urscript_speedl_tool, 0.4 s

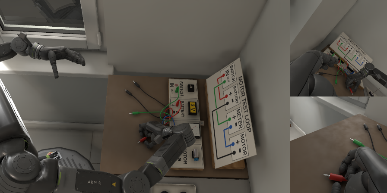R 61 1206 493, -43 88 -22, -46 0 89, 12, tips 18 28 106, 18 66 107, 6 43 74, -10 40 66, -22 39 60. L -241 1012 711, 59 15 -79, -80 6 -59, 96, tips 15 12 123, 21 -106 124, 4 -106 125, -13 -107 122, -28 -104 102. Base. Camera 1202, 5 86 50, 100 -6 0

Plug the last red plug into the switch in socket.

speedl(in_tool([0.004, 0.001, -0.001, 0.00, 0.00, 0.00]), a=5) # right
rq_move(240) # right
set_thumb([-0.002, 0.010, -0.001]) # right
set_index([0.000, -0.013, 0.000]) # right
set_middle([0.000, 0.000, 0.000]) # right
set_ring([0.000, 0.000, 0.000]) # right
set_little([0.000, 0.000, 0.000]) # right
speedl(in_tool([0.000, 0.000, 0.000, 0.00, 0.00, 0.00]), a=5) # left
rq_move(0) # left
set_thumb([0.000, 0.000, 0.000]) # left
set_index([0.000, 0.000, 0.000]) # left
set_middle([0.000, 0.000, 0.000]) # left
set_ring([0.000, 0.000, 0.000]) # left
set_little([0.000, 0.000, 0.000]) # left
set_base([0.000, 0.000, 0.000])
